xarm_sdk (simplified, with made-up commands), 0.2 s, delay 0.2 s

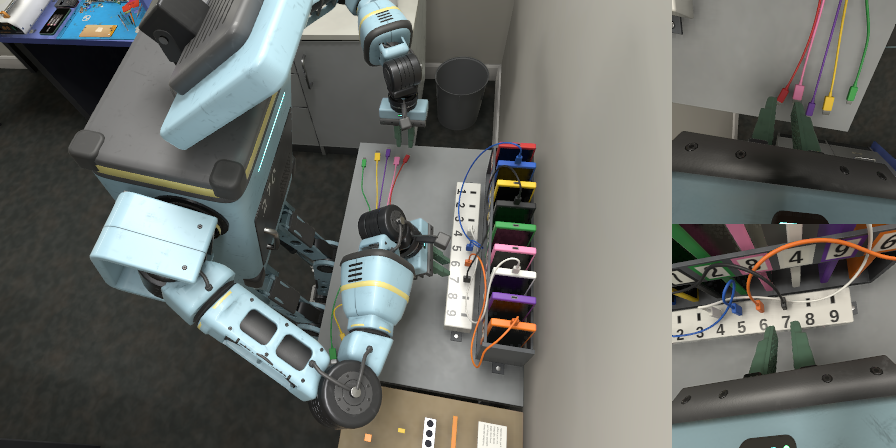R 434 -66 108, 57 3 -82, 9 -100 2, 17. L 306 279 84, 2 -15 -99, -100 4 -3, 19. Base. Camera 425 -454 1025, -23 44 -87, 97 20 -16
right.set_servo_cartesian([433.8, -66.1, 108.1, 178.3, -34.7, 6.0])
right.set_gripper_position(134)
left.set_servo_cartesian([306.3, 279.3, 83.5, -178.2, -8.4, -92.4])
left.set_gripper_position(149)
base.move(0.0, 0.0, 0.0)

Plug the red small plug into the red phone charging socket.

right.set_servo_cartesian([382.4, -90.1, 114.2, 174.4, -28.5, 22.5])
right.set_gripper_position(181)
left.set_servo_cartesian([306.3, 282.3, 73.7, -177.1, 4.2, -94.6])
base.move(-0.1, -0.1, 0.0)
